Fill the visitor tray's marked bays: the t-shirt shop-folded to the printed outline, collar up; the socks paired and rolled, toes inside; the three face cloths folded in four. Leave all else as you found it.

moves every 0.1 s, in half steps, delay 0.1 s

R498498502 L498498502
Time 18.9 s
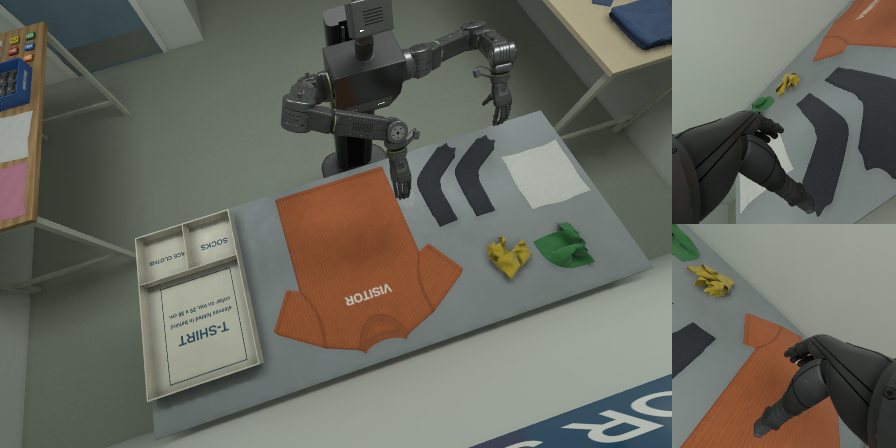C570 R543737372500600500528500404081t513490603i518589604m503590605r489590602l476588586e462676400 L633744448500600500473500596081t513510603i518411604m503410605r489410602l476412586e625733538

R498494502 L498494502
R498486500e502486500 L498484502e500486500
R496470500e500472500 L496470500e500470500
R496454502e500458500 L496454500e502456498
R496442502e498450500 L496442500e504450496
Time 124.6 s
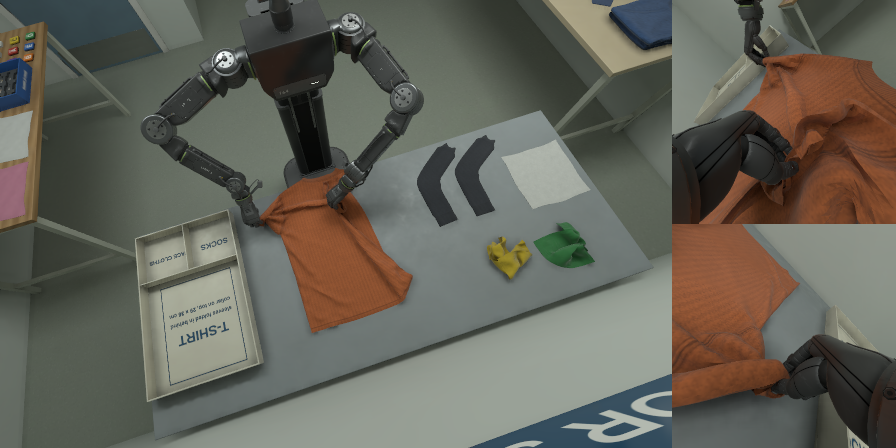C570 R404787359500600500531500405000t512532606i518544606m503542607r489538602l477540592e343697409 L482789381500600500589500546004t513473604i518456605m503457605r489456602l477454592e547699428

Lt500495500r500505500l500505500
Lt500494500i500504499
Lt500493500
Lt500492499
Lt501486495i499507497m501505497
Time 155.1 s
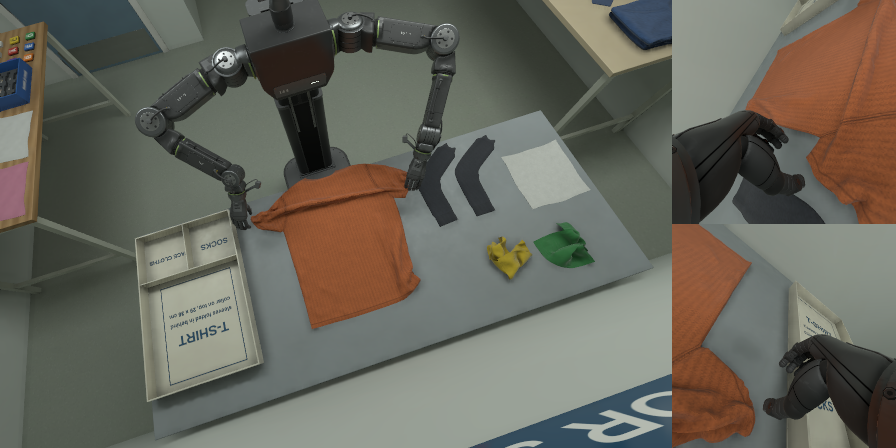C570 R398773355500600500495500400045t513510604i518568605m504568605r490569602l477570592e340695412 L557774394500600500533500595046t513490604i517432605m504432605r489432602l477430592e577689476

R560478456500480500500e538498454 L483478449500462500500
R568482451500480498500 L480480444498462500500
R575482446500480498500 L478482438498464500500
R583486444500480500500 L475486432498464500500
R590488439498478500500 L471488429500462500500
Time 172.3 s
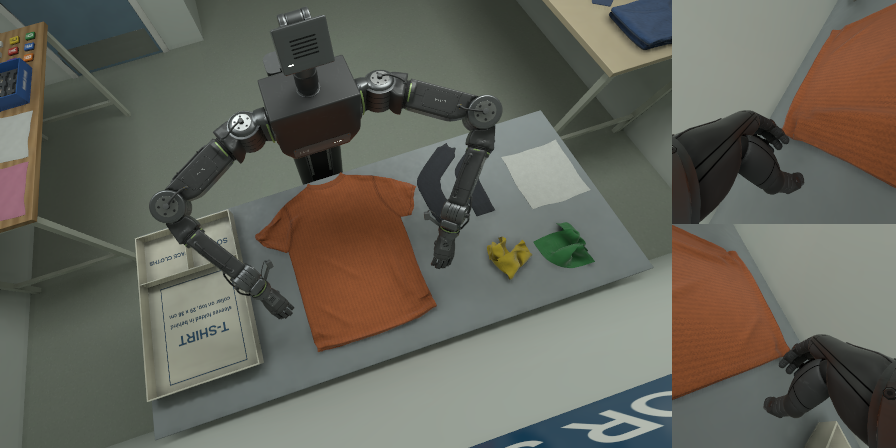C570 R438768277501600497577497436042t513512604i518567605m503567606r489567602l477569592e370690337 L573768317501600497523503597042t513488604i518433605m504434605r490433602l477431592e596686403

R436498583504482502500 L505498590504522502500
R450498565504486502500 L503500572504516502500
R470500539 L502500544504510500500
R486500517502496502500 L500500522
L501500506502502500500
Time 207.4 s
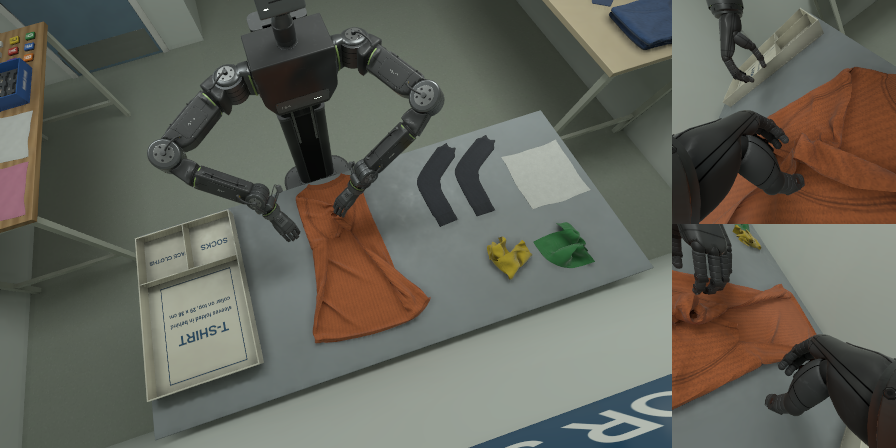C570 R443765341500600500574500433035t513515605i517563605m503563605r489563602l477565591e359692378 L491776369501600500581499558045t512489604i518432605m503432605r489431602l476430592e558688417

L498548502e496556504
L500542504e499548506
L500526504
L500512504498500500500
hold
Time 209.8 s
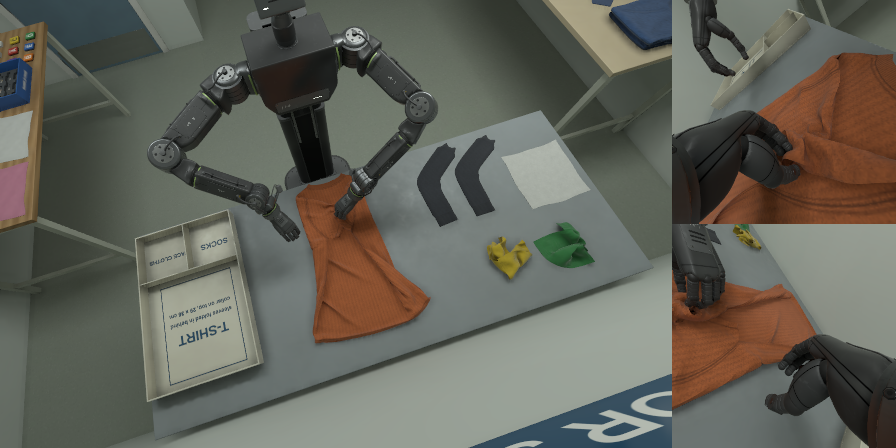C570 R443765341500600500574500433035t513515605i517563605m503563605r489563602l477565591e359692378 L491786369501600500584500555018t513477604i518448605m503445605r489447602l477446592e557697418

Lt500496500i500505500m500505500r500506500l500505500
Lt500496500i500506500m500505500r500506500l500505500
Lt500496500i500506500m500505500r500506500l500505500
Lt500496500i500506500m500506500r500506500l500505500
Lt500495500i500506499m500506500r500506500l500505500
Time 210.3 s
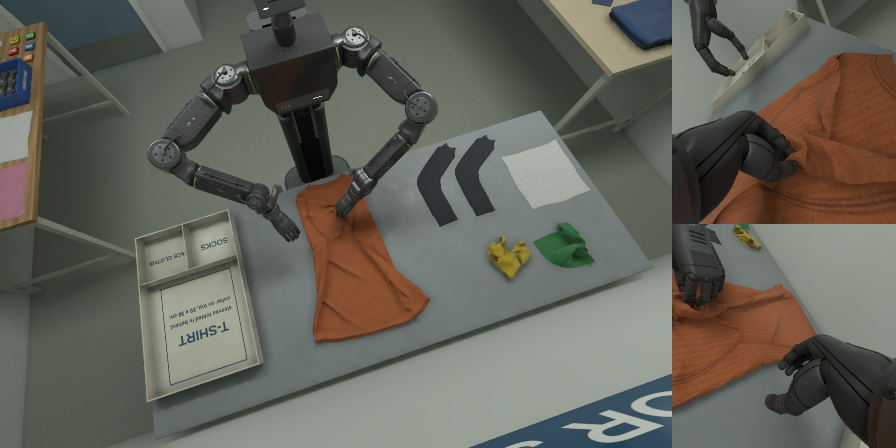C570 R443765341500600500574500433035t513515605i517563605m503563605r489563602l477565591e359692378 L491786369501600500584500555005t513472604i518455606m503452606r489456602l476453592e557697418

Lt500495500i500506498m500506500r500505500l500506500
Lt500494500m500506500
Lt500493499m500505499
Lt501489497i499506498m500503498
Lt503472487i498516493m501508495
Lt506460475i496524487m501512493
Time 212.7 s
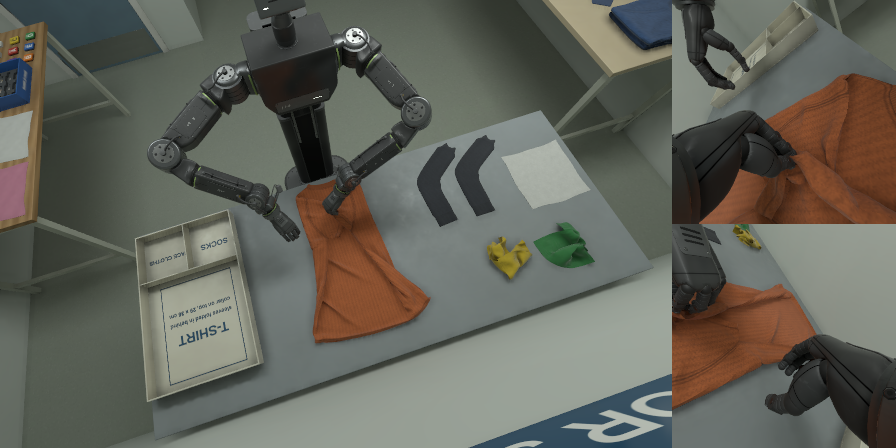C570 R443765341500600500574500433035t513515605i517563605m503563605r489563602l477565591e359692378 L478781370505600504579494561000t511467604i519458605m503460605r489461603l476460592e553701415

L455514510509492489500
L459518510509492487500
L463520510509492487500
L467524509511494487500e449508473
L473526507509494489500
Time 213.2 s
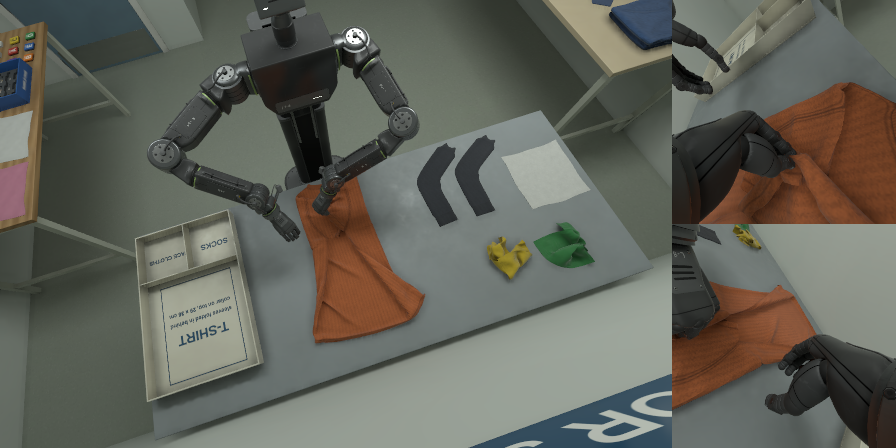C570 R443765341500600500574500433035t513515605i517563605m503563605r489563602l477565591e359692378 L469785372514598511574482565000t511467604i519458605m503460605r489461603l476460592e544705409

L478526506507494491500
L484522506505496493500
L492514505504498496500
hold
hold
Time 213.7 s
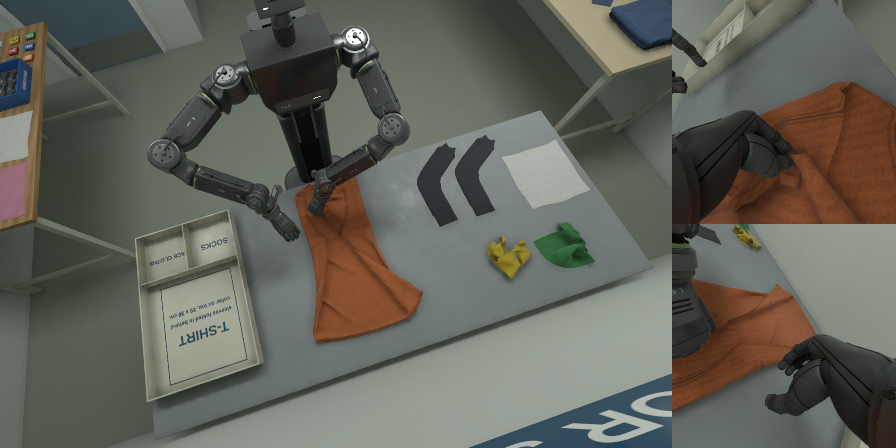C570 R443765341500600500574500433035t513515605i517563605m503563605r489563602l477565591e359692378 L465790373519597517571474566000t511466604i519458606m503460605r489461603l476460592e536707406

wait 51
L502498502
L512500501
L520500502
L518500502
hold
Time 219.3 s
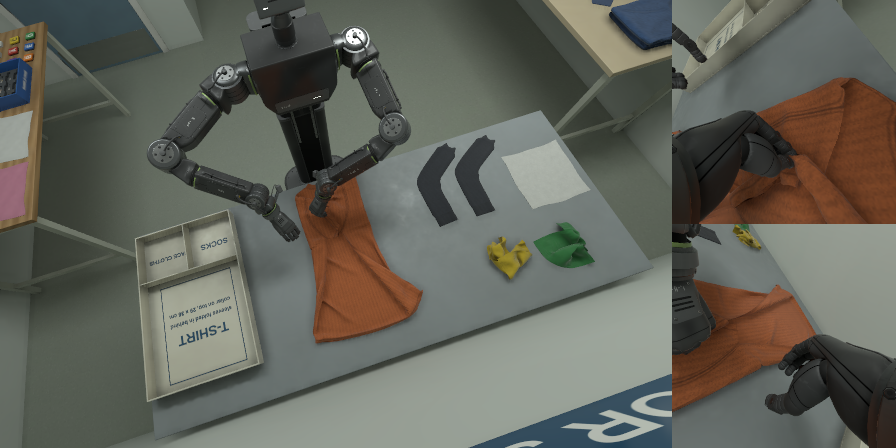C570 R443765341500600500574500433035t513515605i517563605m503563605r489563602l477565591e359692378 L467790373519597517571474566000t510465604i519458605m503459605r489461603l476460592e537707406

L504500502
hold
hold
hold
hold
hold
L502498502
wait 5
Lt509460472
Lt507468481i497518490m501508495r500496500l499496501
Lt504491495i499500498m500493499r499484502l498485502
Lt502514500i499483500m500480501r499481500l499480501
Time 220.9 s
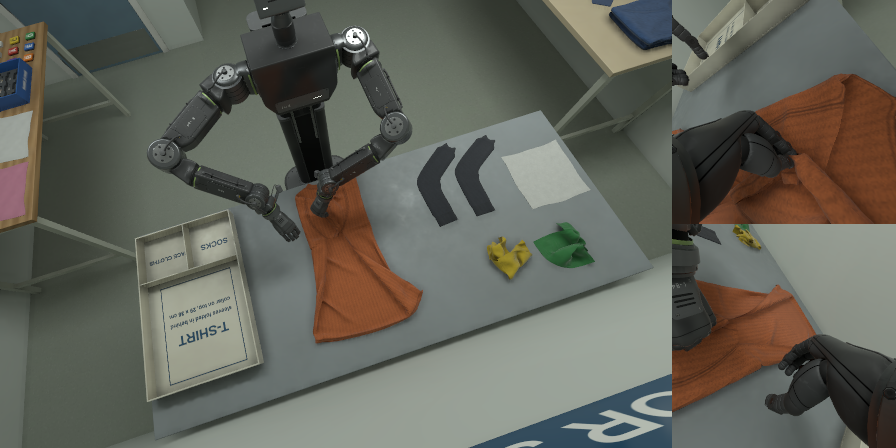C570 R443765341500600500574500433035t513515605i517563605m503563605r489563602l477565591e359692378 L468790373519597517571474566000t510465604i519458605m502459605r489461602l476460592e538707407

Lt503521501i499483500m501482500r500482500l501479499
Lt503524501i499479499m502484500r501491499l502489498
Lt501513501i500489500r501493499l502494499
Lt500503500i500496500m501497500r501496499l501497499
hold
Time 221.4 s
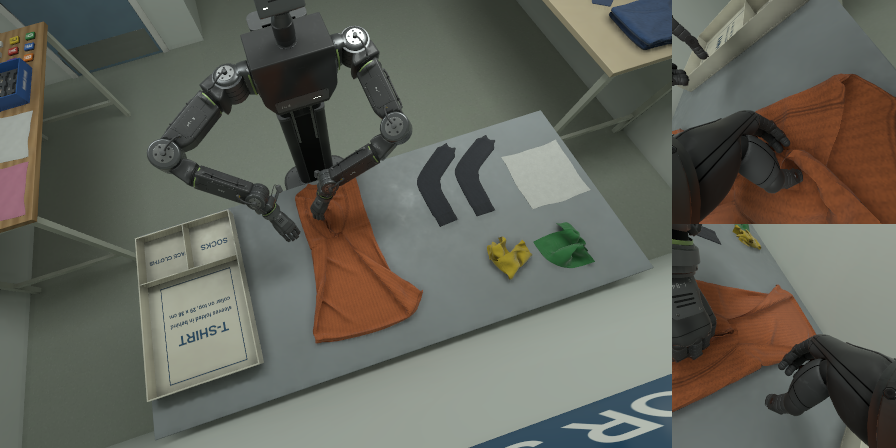C570 R443765341500600500574500433035t513515605i517563605m503563605r489563602l477565591e359692378 L468790373519597517571474566036t513486604i518436605m503437605r489440603l476437592e538707407

hold
hold
hold
L500486502498496502500t500501500i500499500m500498500r500498500l500499500
L502470502496494504500t500507500i500493500m500493500r500493500l500493500
L502452502493492507500t500512500i500488500m500487500r500487500l500489500
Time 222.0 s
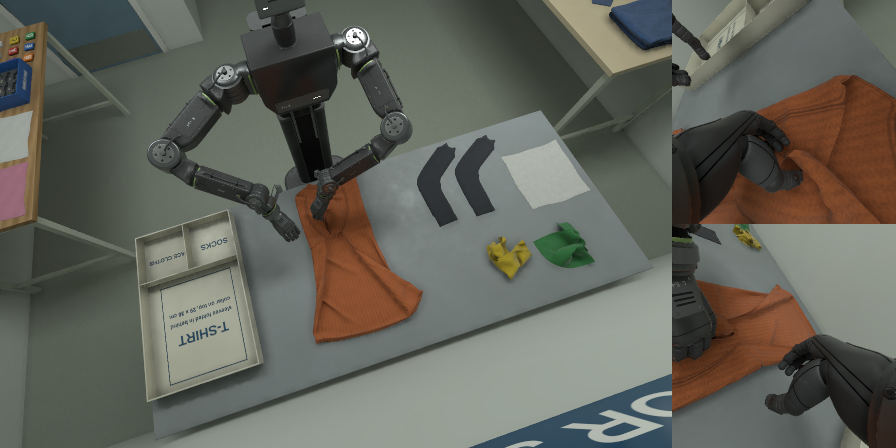C570 R443765341500600500574500433035t513515605i517563605m503563605r489563602l477565591e359692378 L468789372518597517570475567036t513485604i518436605m504436605r490436602l477434591e538706407

L504442502489490509500t500517500i500484500m500484500r500484500l500486498
L504448500487486511500t500514500i500486500m500486500r500486500l500489497
R502498504500502500500 L508462499487480511500t500509500l500493497
R505500506 L516480496491472509500e524508518
R507504507500504500500 L524492496492466505500e522512518
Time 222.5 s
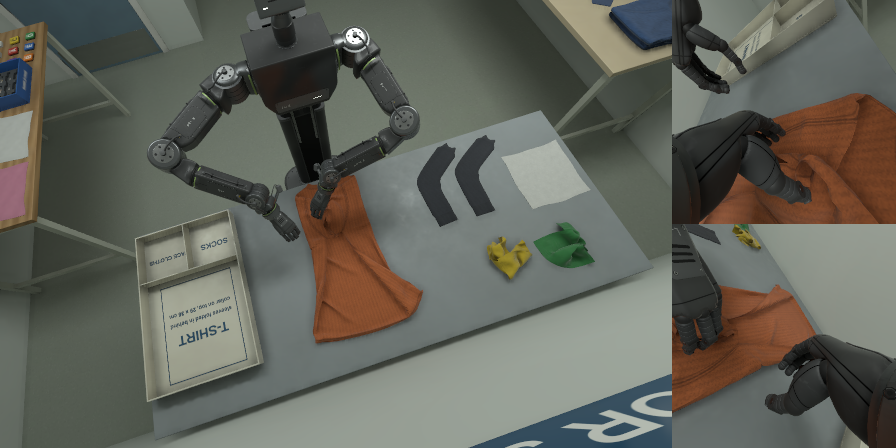C570 R443765341500600500574500433035t513515605i517563605m503563605r489563602l477565591e359692378 L469779372510599510564486575074t513504605i518417606m504417605r490417602l476417589e544704410

R511508511498504500500 L533498493492464503500
R513512513 L544500494492462503500
R518514516500504500500 L554498493492462503500
R520516518500504500500 L560498494492462503500
R522518520500504500500 L564500494494462503500
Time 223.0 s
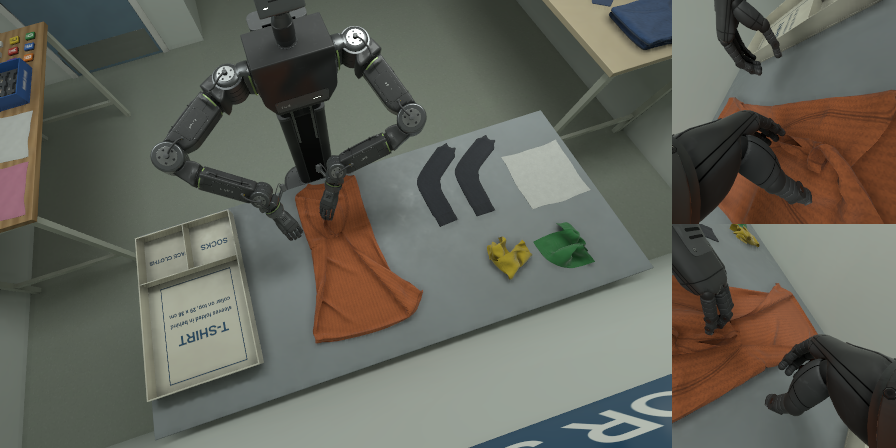C570 R446767343500600500572500431035t513515605i517563605m503563605r489563602l477565591e361694377 L477779370505600507541492591075t513504605i518416605m504417605r490417602l476416588e550708415

R524522522500504500500 L566500494494462503500
R524524522500504500500 L566498494494462503500e529506531
R524528522500504500500 L564498494492462501500e527504530
R522530520500504500500 L560498494492462501500
R522532520500506500500 L552500497492464501500
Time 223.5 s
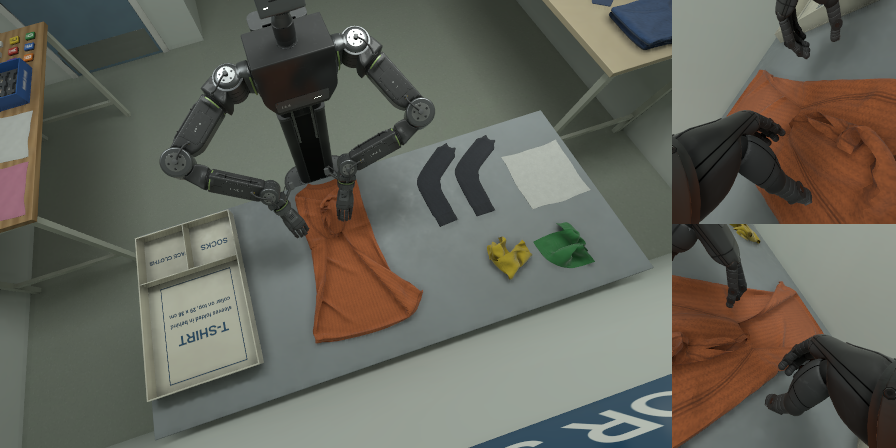C570 R450772347500600500570500429035t513515605i517563605m503563605r489563602l477565591e365699376 L490779368502600503516496599075t513504605i518416605m504417605r490417602l476416588e557710423

R520536520500506500500 L544506498494466501500
R520542520498506500500 L536516498496468500500
R518552516498508500500 L530536499498472500500
R515560515500508500500e530542499 L522554502500476500500
R509562511500508500500e526536499 L514560503500484500500
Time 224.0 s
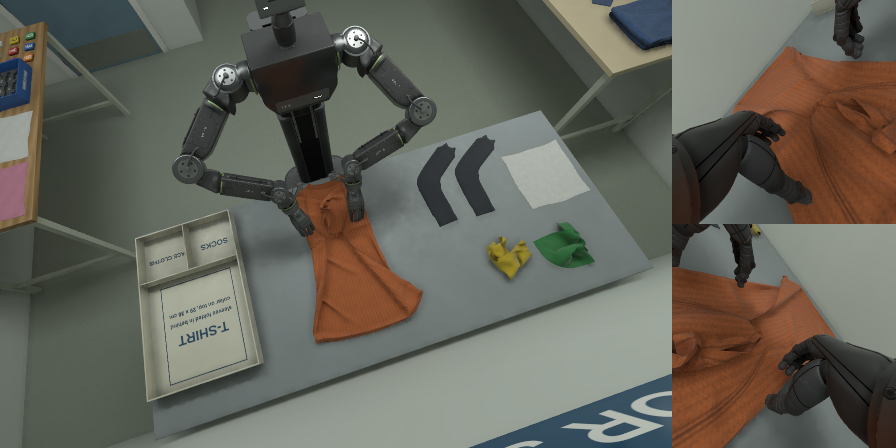C570 R455782351500600500566500425035t513515605i517563605m503563605r489563602l477565591e370706375 L500783367500600500488500599075t513504605i518416605m504417605r490417602l476416588e560714427

R505558508 L506554501
R500548504 L502546502
R498536502 L500534502e488514497
R500520502 L500522502e492506497
hold
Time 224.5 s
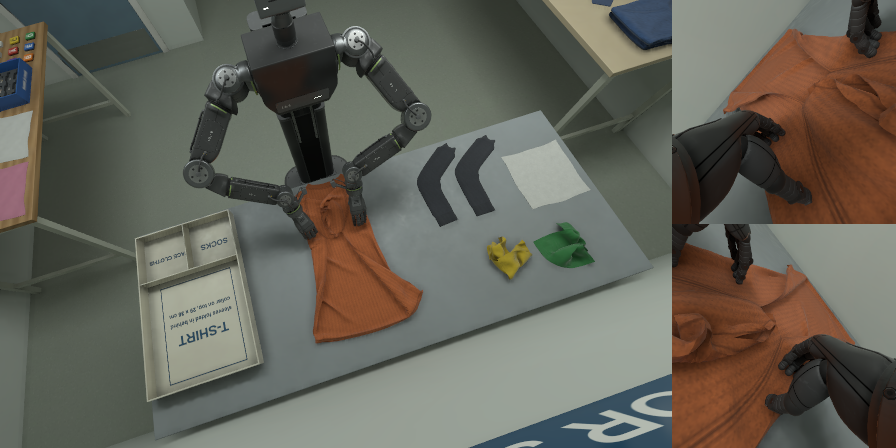C570 R456793352500600500564500423035t513515605i517563605m503563605r489563602l477565591e374713375 L501793367500600500483500599075t513504605i518416605m504417605r490417602l476416588e557720428

hold
hold
R498502502 L502500502i500501500
L506500503
L511500505
L515500505500498500500
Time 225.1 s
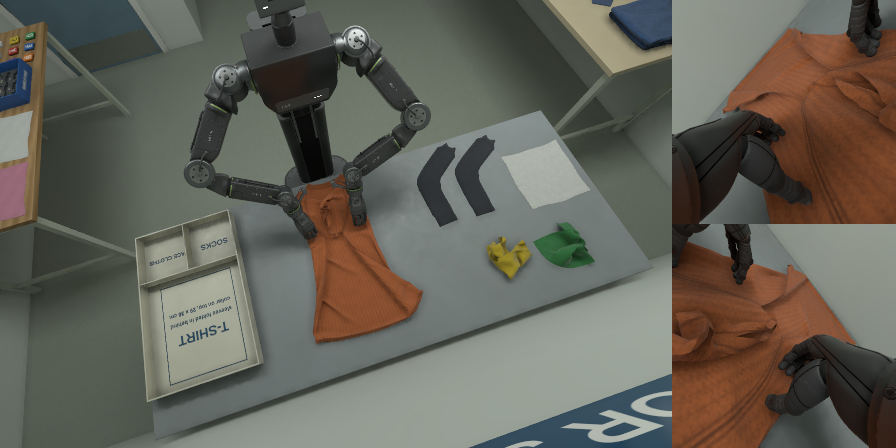C570 R456794352500600500564500423035t512515604i517563605m503563605r489563602l477565591e375714376 L502794367500600500483500599075t513504605i518417605m504417605r490417602l476416588e557720428

Ri501500501 L518500504t499500500
L521500506m499500500
L523500506
Rt501500500 L523500506
Rr500501500 L523500506
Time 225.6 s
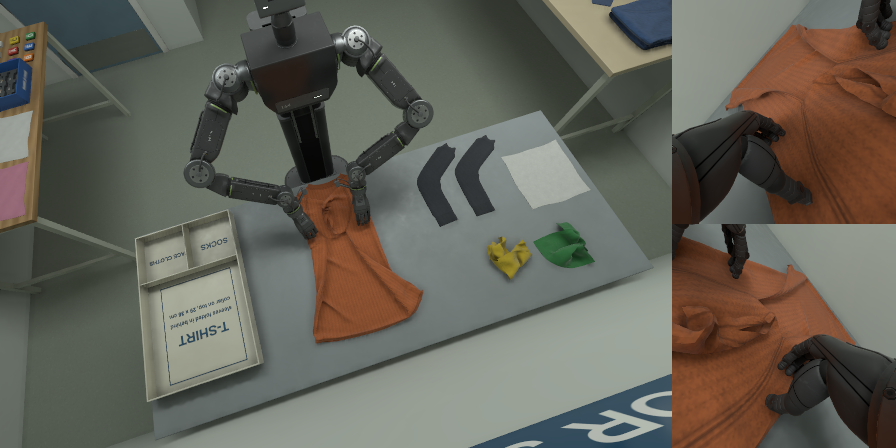C570 R456794352500600500564500423035t512515604i518563606m503563605r489563602l477565591e374714376 L505794368500600500482500598075t513505605i518417605m503417605r490417602l476416588e559719430

L521500506
Ri500500499 L518500504
L518500504
L517500504t499500500
L512500503
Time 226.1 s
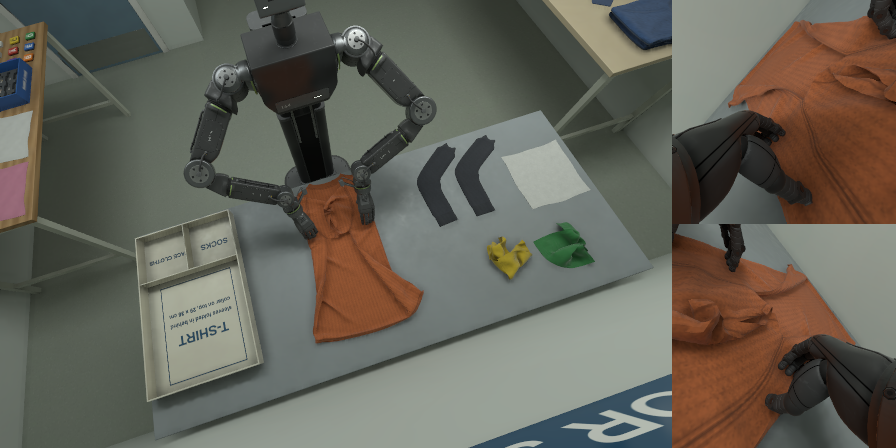C570 R456794352500600500564500423035t513516604i518563605m503563605r490564602l477565591e374714376 L510794369501600500482500598075t513505605i518417605m503417605r490416602l476416588e561718433

Li499500500
hold
Rr500500499
Lt499499500
hold
Lr499500500
Rt499500500r500499501 Li501500500
Rr500500501 Lm500501501
Ri499500501
hold
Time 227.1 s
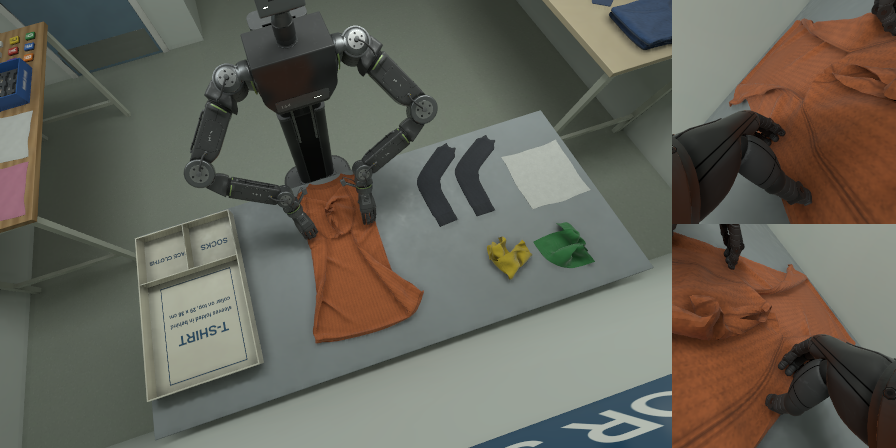C570 R456794352500600500564500423035t512516604i517563605m503563605r490564602l477565591e375714376 L511794369500600500482500598075t513504604i518417605m503417606r489417602l476416588e562718434

Rt500498500i499501500m500502500r500502500l500502500 L500500502t499498500i500502500m500501500r500502500l500501501
R500488500t500495500i500504500m500504500r500504500l500504500 L500488502t500493500i500507500m500506500r500507500l501506503
R500470500m500505500r500504500 L500470502t500488500i500512500m500511499r500512500l501510503e510480495
R500450500t500495500i500504500 L500450500t500488500i500512500m500511500r500512500
R500434500t500499500i500501500m500501500r500501500 L500436500t500494500i500501500m500504500r500505500l500505501
R500436496500504500500m500499500 L502438498t501478497i500511499m500506499r500505500l500505500
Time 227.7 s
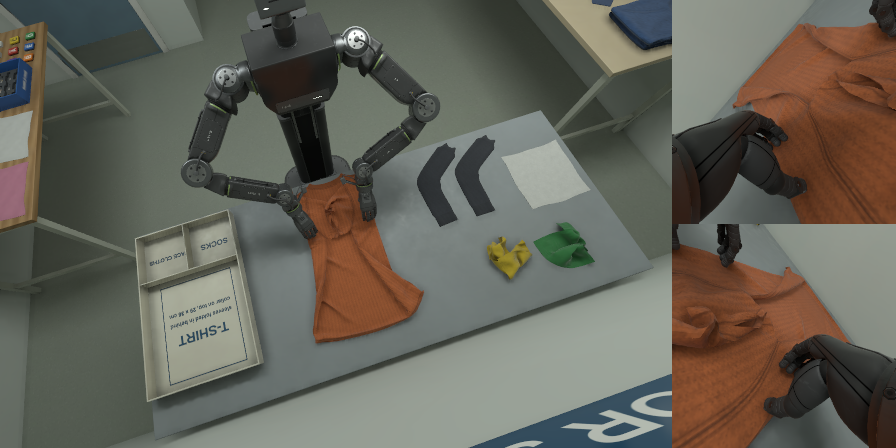C570 R456788352500600500564500423044t512511604i517567606m503568605r490568602l477569591e373712375 L511788368500600500482501598052t512493605i518429605m503427605r489429602l477426591e563715433

R499446490500510500500r500499500 L507448493500498500500t500498500i500503500m500504500r500502500l500503500
R498460478500516500500 L515460486500494500500t501488498i500508499m500505499
R496466464500518500500 L522466478500492500500t500508500i500498500m500501500
R493472448500520500500e509478489 L531470471500492500500t500506500
R492474437500520500500 L541474464500492500500
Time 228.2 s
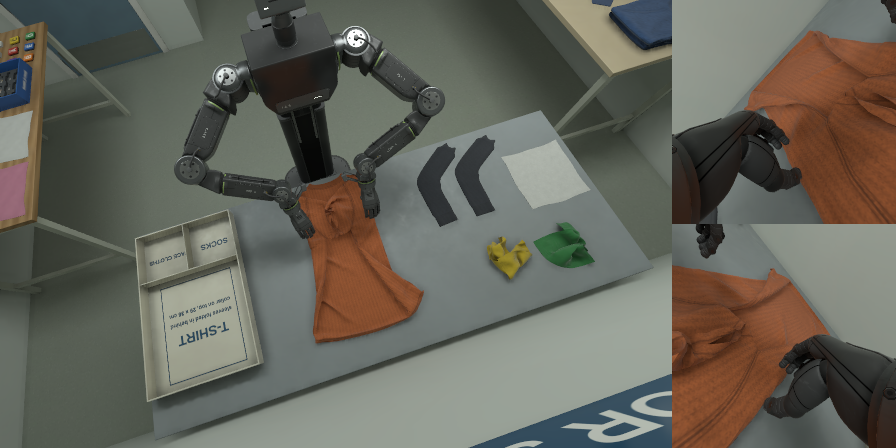C570 R456778347500600500557500418043t512511604i517567606m503567605r490567602l477569591e372707374 L514778366500600500479500598038t513484604i518434605m503432605r489431602l477430591e566710433

R488476423500522500500 L552476455500492500500e505474493
R485478411500520500500 L561480448500494500500e503474492
R484482397498520500500 L570482439500492500500e501476490
R481484385498520500500 L576484434500492500500e497484488
R480488381498520500500 L578488434498492500500e494486484
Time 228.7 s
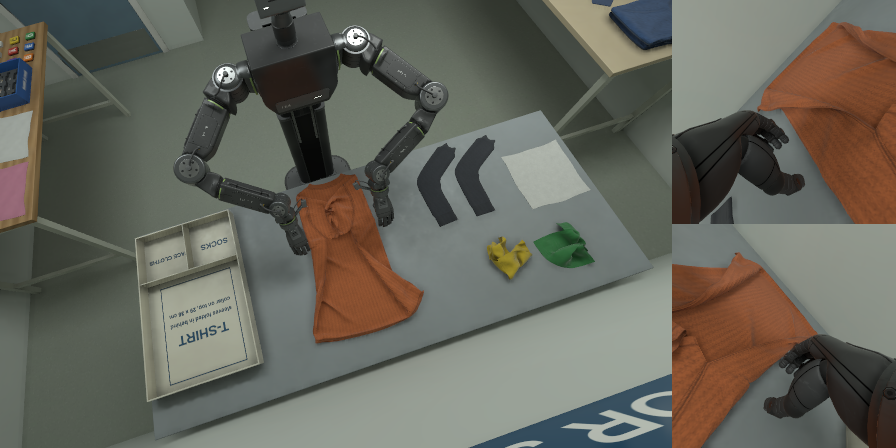C570 R453774328500600500543500410043t512511604i517567606m503567605r490567602l477569591e375702371 L527774354500600500474500596045t513489604i518432605m503432605r489431602l477430591e567704432

R481490383498518500500 L578490434498494500500
R484492395498516500500 L569492441498494498500
R486496415498514500500 L558494452
R491498445 L537496470
R493498475
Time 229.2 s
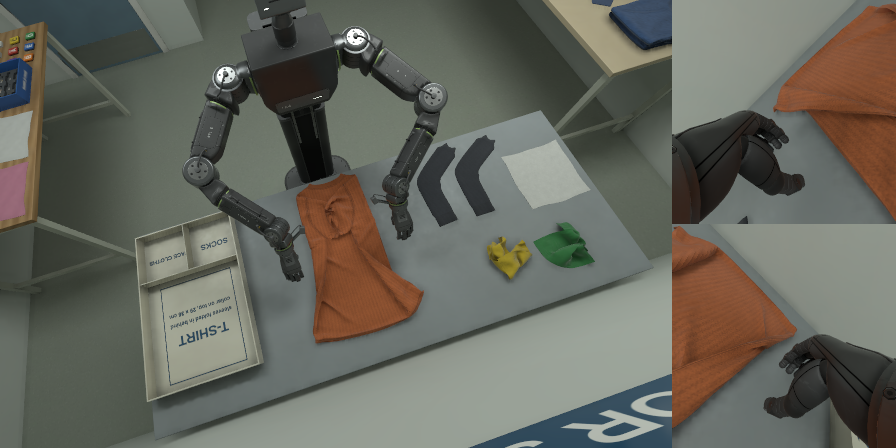C570 R450772306500600501532501405043t512511604i517567606m503567605r490567602l477569591e383701368 L541772342500600500470500595045t513490604i518432605m503432605r489431602l477430591e565702429

L504498498
hold
L498498502
R500500502
hold
hold
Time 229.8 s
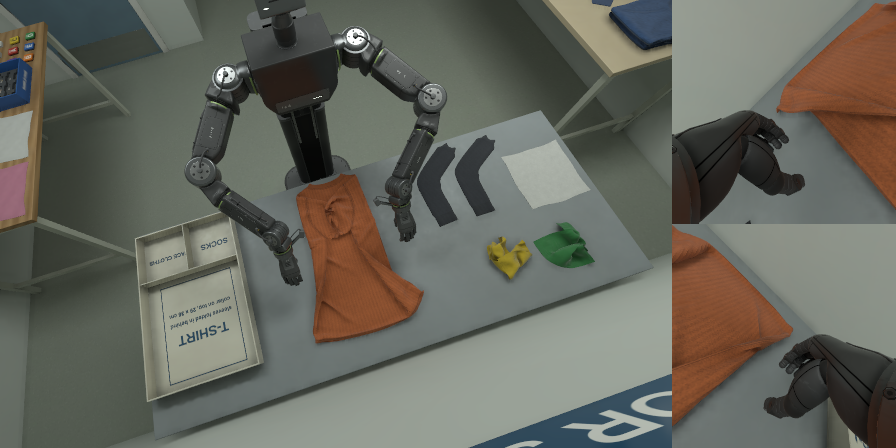C570 R449772303500600500531500405043t512511604i517567606m503567605r490567602l477569591e384702368 L544772340501600500469501595045t513490604i518432605m503432605r489431602l477430591e565702428

L496498502
hold
hold
hold
L500500502
B504500500
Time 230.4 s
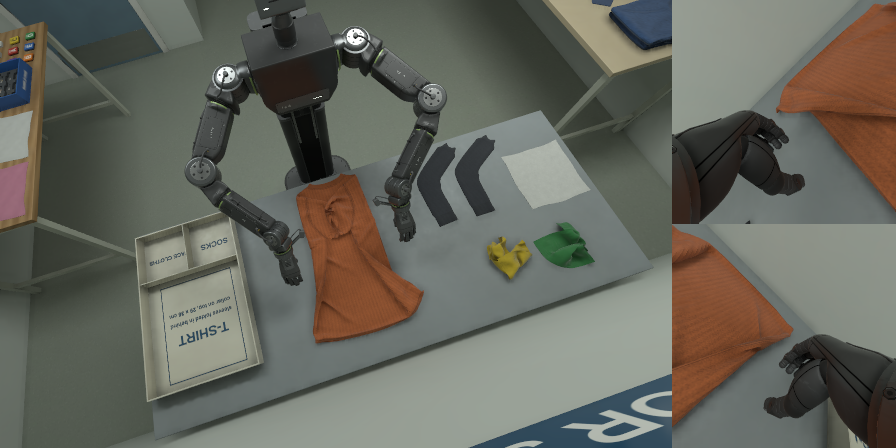C570 R449772303500600500531500405043t512511604i517567606m503567605r490567602l477569591e385702368 L543772340501600500469501595045t513490604i518432605m503432605r489431602l477430591e565702428

B511500500
B521500500
B530500500
B537500500
B543500499
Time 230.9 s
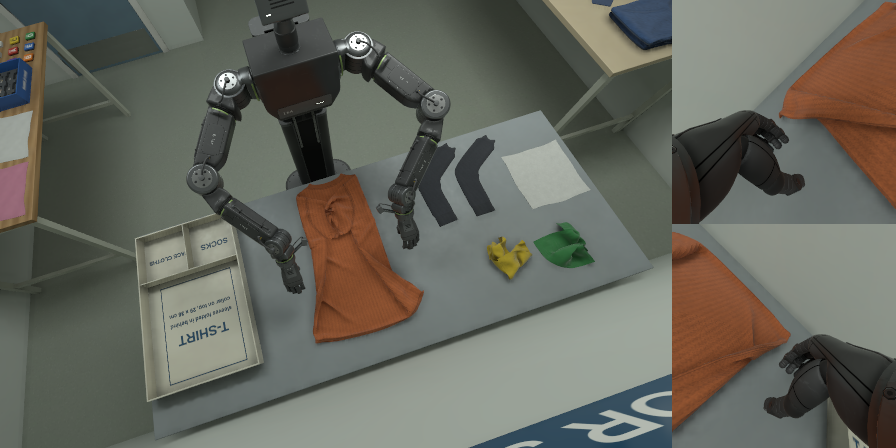C570 R452772293500600500531500405043t512511604i517567606m503567605r490567602l477569591e388702360 L546772330501600500469501595045t513490604i518432605m503432605r489431602l477430591e567702420

B548500499
B551500500
B551500500
B549500500
B546500500
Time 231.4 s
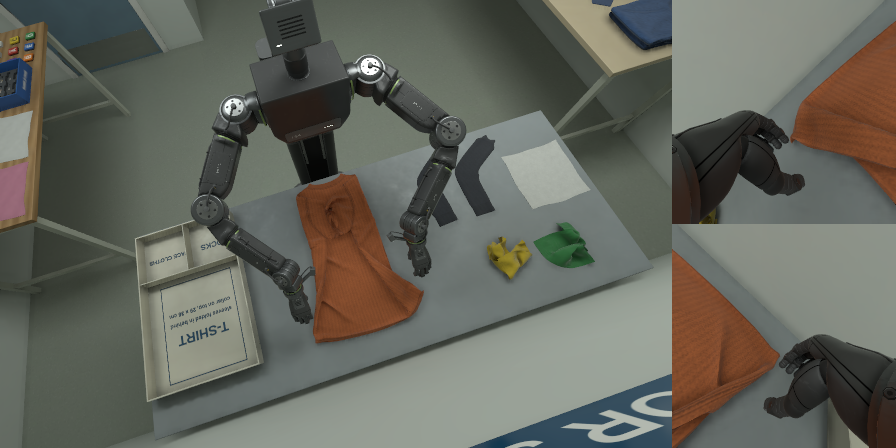C570 R459772271500600500531500405043t512511604i517567606m503567605r490567602l477569591e395702336 L553772308501600500470501595045t513490604i518432605m503432605r489431602l477430591e575702396

B542500500
B535500499
B527500499
B519500500
B510500500
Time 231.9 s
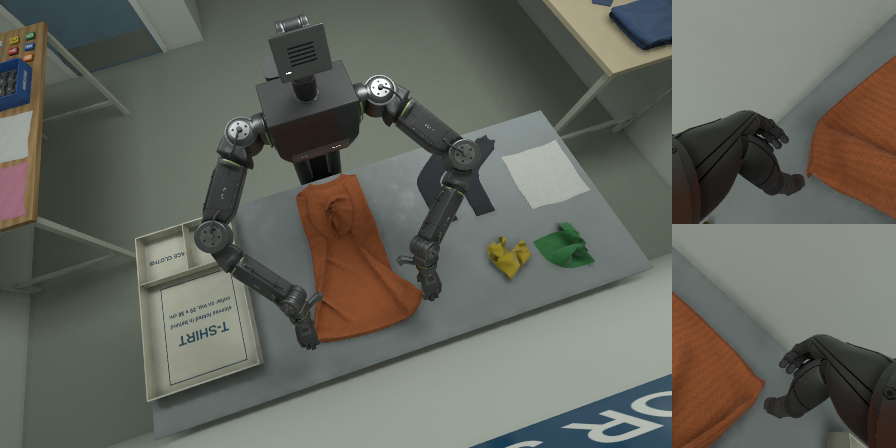C570 R465773251500600500530500405043t512511604i517567606m503567605r490567602l477569591e401702317 L560773288501600500470500595045t513490604i518432605m503432605r489431602l477430591e581702377

hold
hold
hold
hold
hold
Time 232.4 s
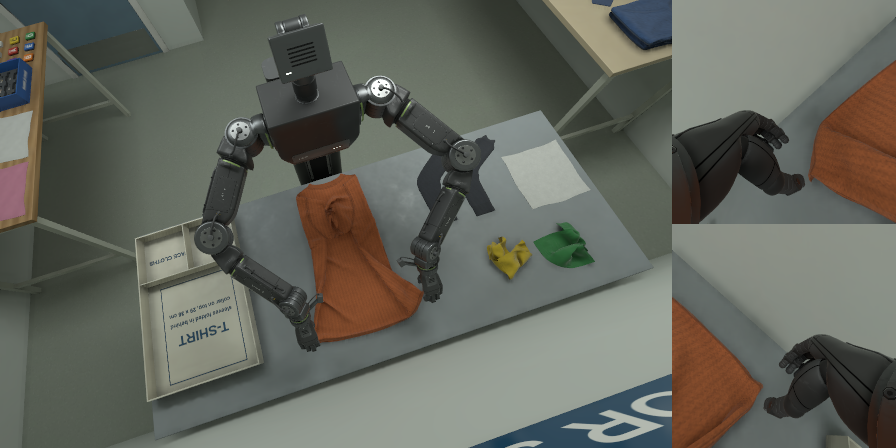C570 R466772249500600500530500405043t512511604i517567606m503567605r490567602l477569591e401702314 L560772286501600499470501595045t513490604i518432605m503432605r489431602l477430591e582702374

hold
hold
hold
R498504502 L498504502500496500500
R500514500 L500514502500490500500
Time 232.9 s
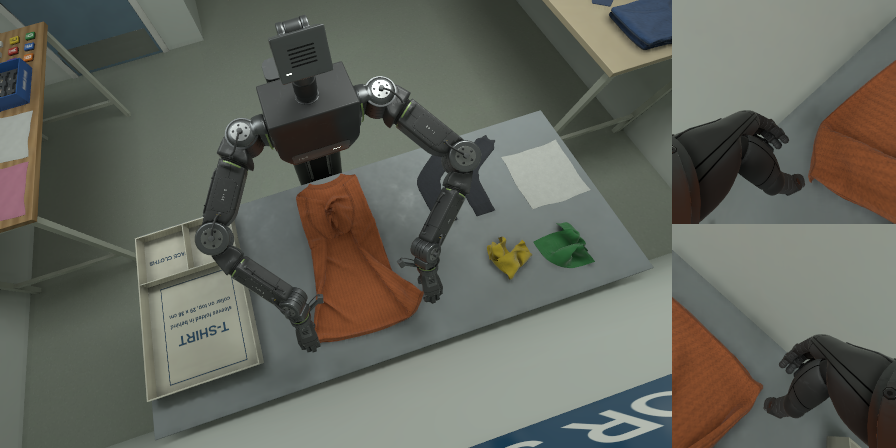C570 R466772249500600500530500405043t512511604i517567606m503567605r490567602l477569591e402702314 L560772286501600500470501595045t513490604i518432605m503432605r489431602l477430591e582702374

R500526498 L498524500500482500500
R500532498 L500532502500478500500
R500536498 L500538502500474500500
R498540500 L498542502500472500500
R500544500 L498544502500470500500
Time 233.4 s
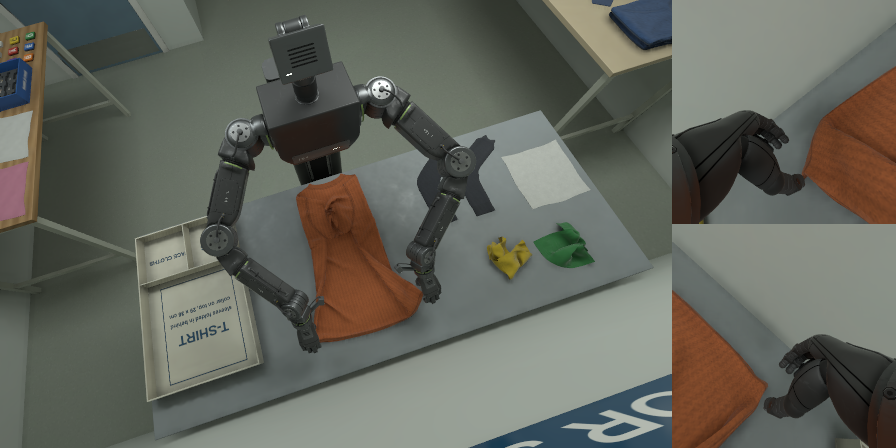C570 R466779248500600500531500405043t512511604i517567606m503567605r490567602l477569591e404705314 L560779286500600500456500590045t513490604i518432605m503432605r489431602l477430591e579706372

R500544500 L498544502500470500500
R498546500 L500544502500478500500
R498544502 L498544502500488500500
R498542504 L500540502
R500536504 L498538502e481516490
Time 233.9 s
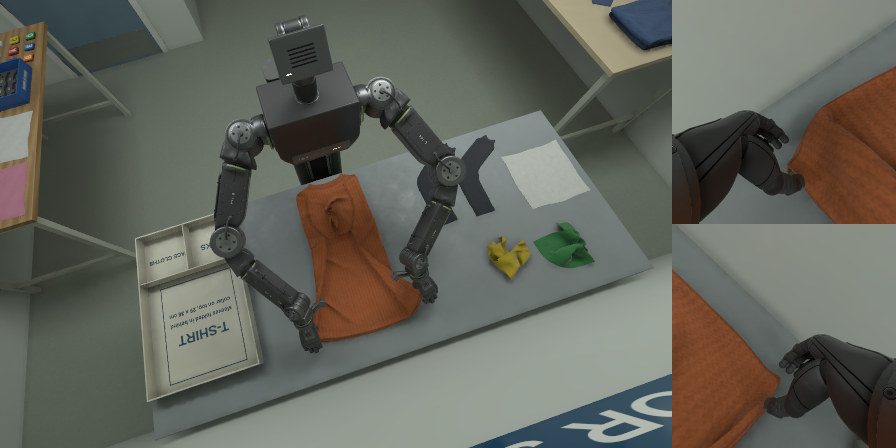C570 R466789248500600500531500405043t512511604i517567606m503567605r490567602l477569591e408711315 L560789285500600500442500581045t513490604i518432605m503432605r489431602l477430591e574713369

R500530504 L500530502
R498522502 L500522502
R500514502 L500512502
hold
hold
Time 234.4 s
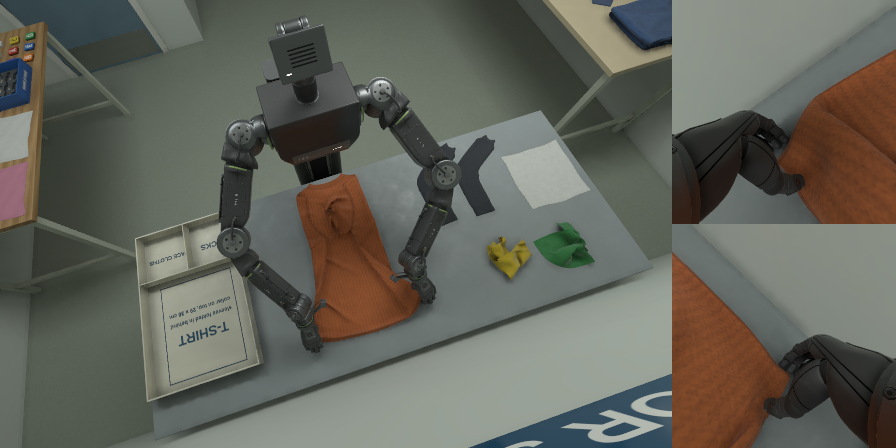C570 R466794248500600500530500405043t512511604i517567606m503567605r490567602l477569591e411714316 L560795285500600500442500581045t513490604i518432605m503432605r489431602l477430591e571715368

R498502502t501501500
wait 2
Rt501503500i500497500m500497500r500497500l500496500 Lt500497500i500503500m500502500r500503500l500504500
Rt501505500i500495500m500495500r500495500l500493500 Lt500495500i500505500m500505500r500505500l500506500
Ri500495500r500495500 Lr500505500l500506500
Ri501494500m500495500r500495500l500494500 Lt500495500i500505500m500504500r500505500l500506500
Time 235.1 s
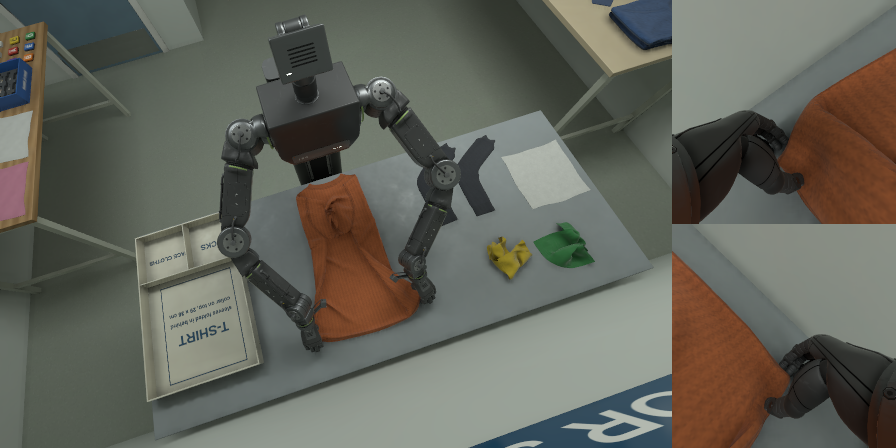C570 R466794248500600500530500405039t512512604i517564606m503563605r490564602l477564591e411715316 L560795286500600500442500581039t513487604i518436605m503435605r489434602l477434591e571716368

Rt501505500i501494500m500495500r500495500l500494500 Lt500496500i500505500m500504500r500505500l500506500
Ri500494500m500495500r500495500l500495500 Lm500504500r500505500l500505500
Ri500494500m500495500r500495500l500495500 Lt500496500i500504500m500504500r500505500l500505500
Rt500505500i500494500m500495500r500495500l500495500 Li500504500m500504500r500505500l500505500
Ri500494500m500495500r500495500l500495500 Lt500496500i500504500m500504500r500505500l500505500
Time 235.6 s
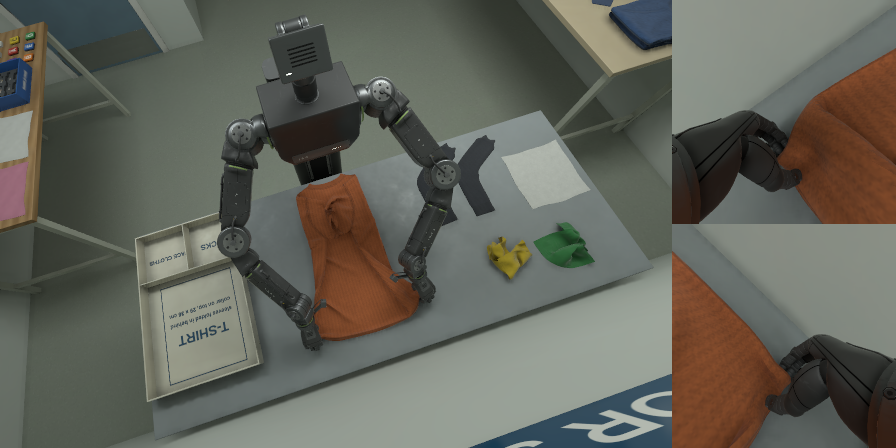C570 R466794248500600500530500405029t512515604i518556606m503557605r490557602l477557591e411714316 L560795286500600500442500581030t513483604i518441605m503440605r489441602l477441591e571716368

Rt500505500i500494500m500495500r500495500l500495500 Lt500496500i500505500m500504500r500505500l500504500
Rt501506500i500494500m500495500r500495500l500495500 Lt500496500i500505500m500504500r500505500l500504500
Rt501506500i500493500m500495500r500495500l501495500 Lt500496500i500505500m500504500r500505500l500504500
Rt501507500i500493500m500495500r500495500l501495500 Lt500496500i500505500m500504500r500505500l500504500
Rt500507500i500493499m500495500r500495500l500495500 Lt500495500i500505500m500504500r500505500l500504500
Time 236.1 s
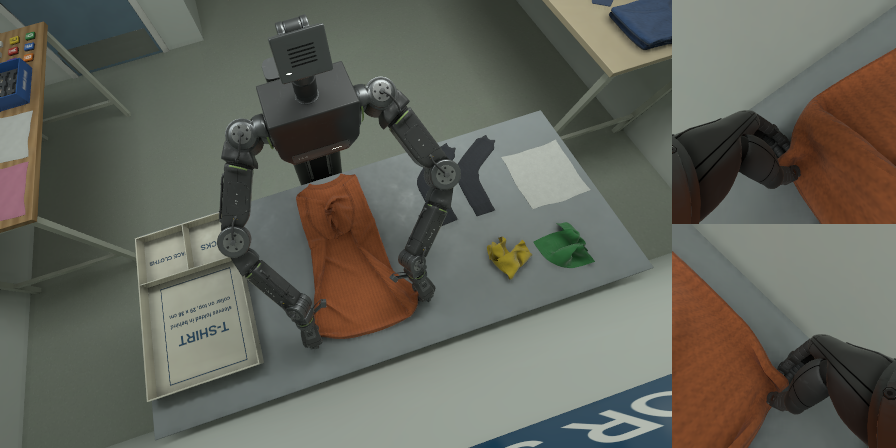C570 R466794248500600500530500405016t512519605i518547606m503549605r490549602l477548591e411714316 L560794286500600500442500581018t513478604i518449605m504447605r489449602l477449591e571716368

Rt500508500i500492498m500495500r500495500l500496500 Lt500495500i500505500m500504500r500505500l500504500
Rt500508500m500495500r500495500l500496500 Lt500495500i500505500m500504500r500505500l500504500
Rt501509500m500495500r500495500l500495500 Lt500495500i500506500m500504500r500505500l500505500
Rt501510499m500495500r500495500 Lt500495500i500506499m500504500r500506500l500505500
Rt502514497i499495498m500497499 Lt500494500i500507498m500504500r500506500l500505500
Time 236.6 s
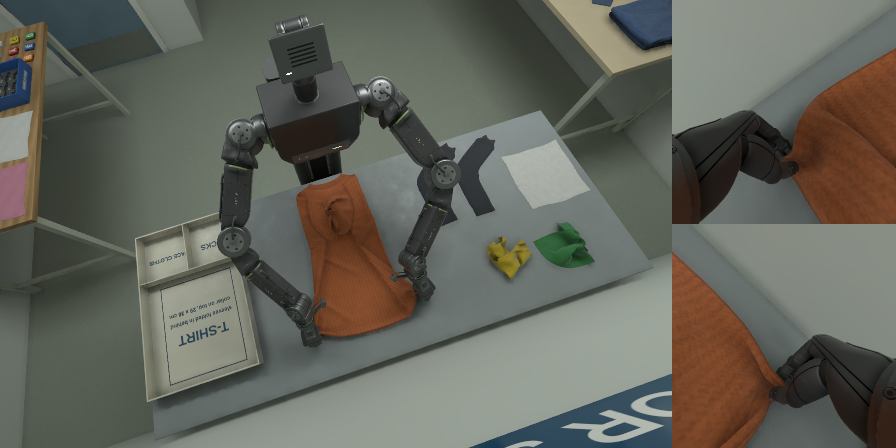C570 R466794248500600500530500405004t512524606i518539605m503542606r490542603l477542592e411714316 L560794286500600500442500581007t513473605i518455606m504452605r489456602l477455592e571716368

Rt504530487i497486493m501492495 Lt500494500m500505500l500504500
Rt507543475i496478487m501488492 Lt500496500m500505500
Rt508545471i496477485m501487492 L500502502t500498499m500505500
Lm500506500
Lt502478493i498508497m500505497
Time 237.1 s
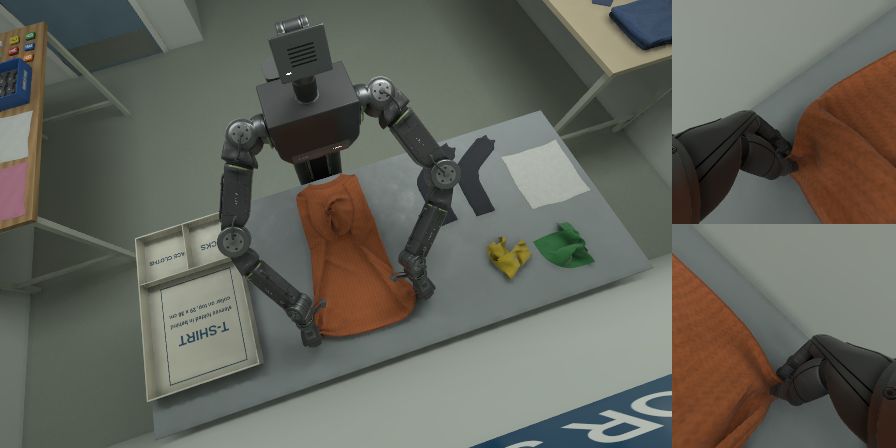C570 R466794248500600500530500405000t512528605i518539605m504542606r490539602l476540592e411714316 L560794286500600500442500581002t512472606i518458605m503457606r489462602l476460592e571716368

Ri496476485 Lt504463482i497516492m501508494
Lt507453470i497523487m501511491
Li497524486m501514492
hold
hold
R500496502498498498500e502492498 L500494500498502498500t507456470i497525486m500515491
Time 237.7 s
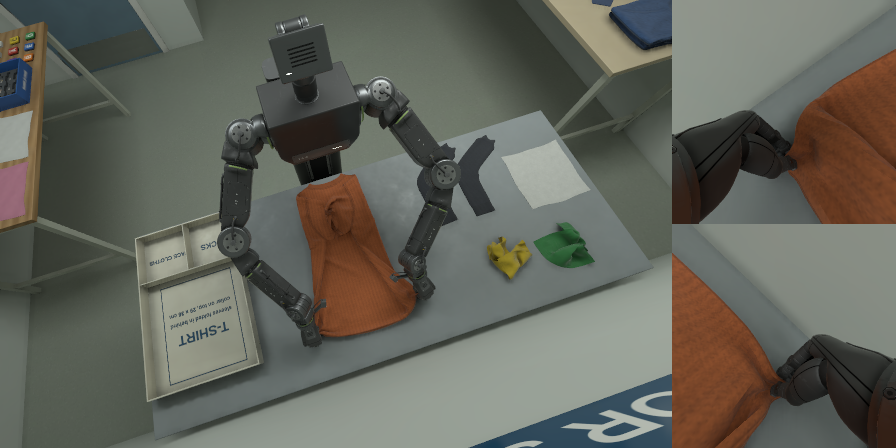C570 R466794248500600500530500405000t512528605i518540605m504542606r490539602l476540592e411715316 L560794286500600500442500581000t513469605i518457606m504456606r489462602l476460592e571716368

R500488502496496498500e496490496 L500486498496506498500
R504478502494494499500 L498478496494508497500
R506470503494492497500 L498470496494512497500
R511462505492492497500 L495464494491514495500
R513462505492490497500 L495462492491516495500
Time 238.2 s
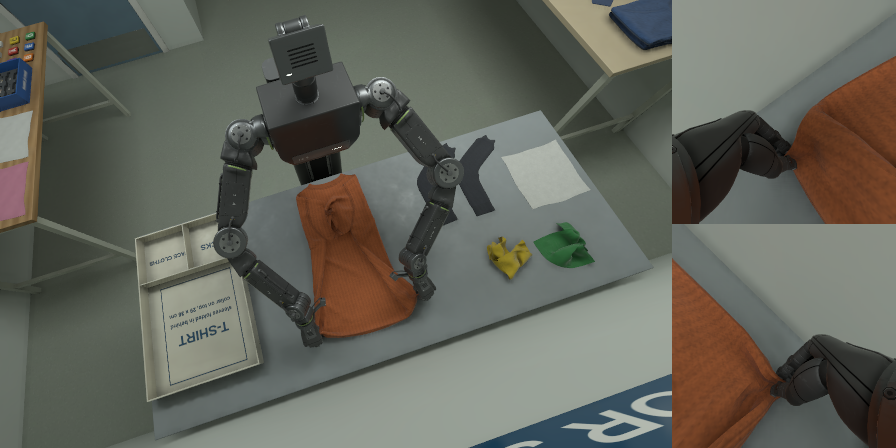C570 R467791248501600497534496406000t512528605i518540605m504542606r490539602l476540592e409712316 L560791284502600497446504584000t512469605i518457606m503456606r489462602l476460592e573714369

R517464506490488497500 L493464489491520495500
R521468506491486495500 L489468487492524497500
R525470506491486495500 L484470483492526497500
R529470507494486497500 L480470482492530497500
R533472509494484497500 L476472480492530497500
